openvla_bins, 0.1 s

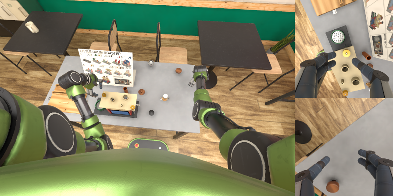R 385 -140 1037, 0 40 92, -58 74 -33, 69, tips 0 -44 145, 12 43 146, -12 42 146. L -321 -48 802, 0 40 92, 49 -80 35, 38, tips 0 28 145, 12 -27 146, -12 -27 146. Base. Camera 957, 0 -41 -91

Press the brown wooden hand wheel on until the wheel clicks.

127 127 129 127 128 128 140 128 128 128 128 128 128 128 128 128 127 127 129 127 128 128 77 128 128 128 128 128 128 128 128 128 144 141 128
